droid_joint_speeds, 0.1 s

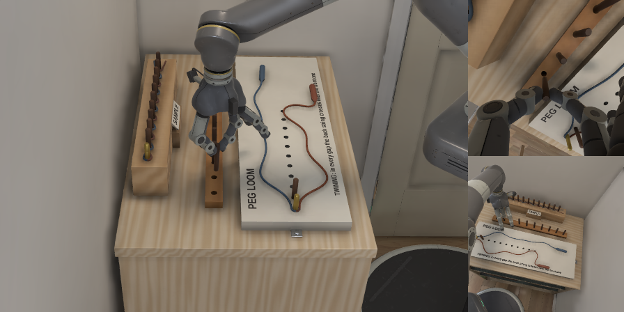R joints -46 41 5 73 -26 78 133, 491 500 916, 0 0 -100, -23 -97 0, 6, tips 0 -16 175, 30 113 166, 0 13 177, -30 113 166. Torso joints 668. Base. Camera -327 1425 1862, 50 -60 -62, -76 -65 2

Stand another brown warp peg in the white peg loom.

[-0.10, -0.39, -0.01, 0.65, 0.06, -0.23, 0.21, 1.00, 0.000, 0.000, 0.000, 0.000, -0.025, 0.013, 0.000, 0.000, 0.000, 0.000, -0.025, 0.013, 0.000, 0.000, 0.000, 0.00]
